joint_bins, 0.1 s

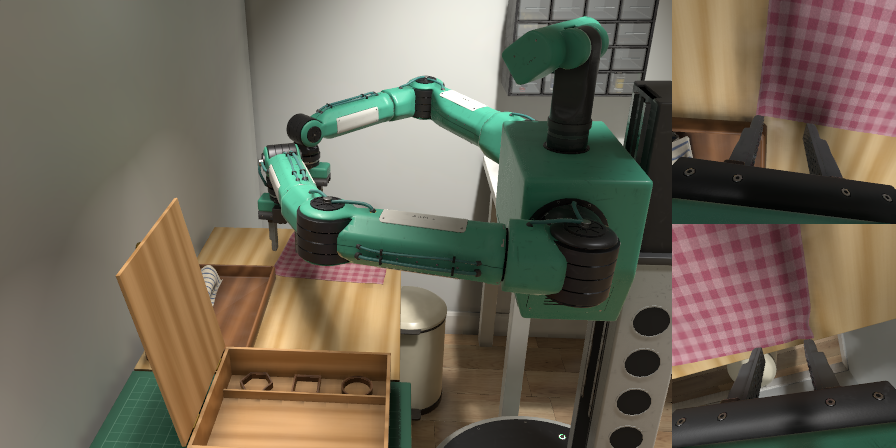R joints 98 59 -99 100 93 -87 -42, 588 -354 854, 0 0 -100, 99 -11 0, 44. L joints 92 -5 -92 66 93 -88 -24, 610 -152 853, 1 0 -100, -100 9 -1, 44. Torso joints 495. Base. Camera 340 1185 1575, 10 -89 -44, -99 -10 -2

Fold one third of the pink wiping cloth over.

128 136 130 144 127 126 136 102 128 132 129 147 127 127 143 103 128 128 128 128
